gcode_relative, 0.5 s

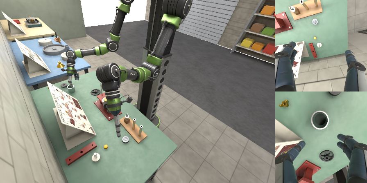R 546 -346 122, 0 1 -100, -71 -70 -1, 86, tips 0 -52 145, 12 51 147, -12 51 147. L 589 359 342, 1 0 -100, 34 94 0, 126, tips 0 75 145, 12 -74 147, -12 -74 147. Base. Camera 787 679 856, -55 -52 -65, -74 67 9

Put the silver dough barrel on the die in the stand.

T1 G91 G1 X25.9 Y-24.5 Z-9.6 A-0.1 B0.0 C2.9 S86.0
T2 G91 G1 X0.0 Y-0.3 Z0.1
